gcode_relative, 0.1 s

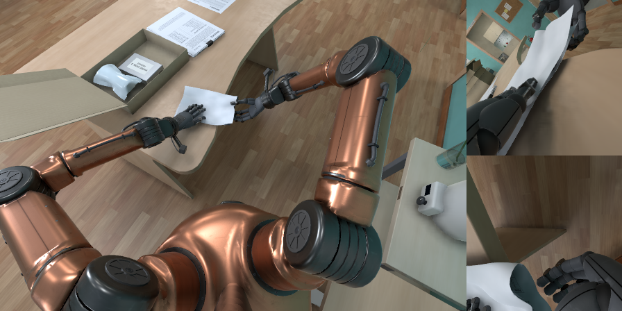R 527 -149 765, 19 98 0, 0 0 -100, 45, tips 13 11 104, 17 68 105, 3 69 105, -10 69 102. L 512 14 721, 17 -16 -97, -68 69 -23, 25, tips 47 -87 63, 23 -120 81, 4 -129 84, -15 -121 82. Camera 40 -16 1400, 43 -12 -90, -26 -97 0

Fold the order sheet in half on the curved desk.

T1 G91 G1 X0.3 Y4.6 Z0.6 A0.0 B0.0 C0.0 S45.5
T2 G91 G1 X0.0 Y0.1 Z0.0 A0.0 B0.0 C0.0 S10.5
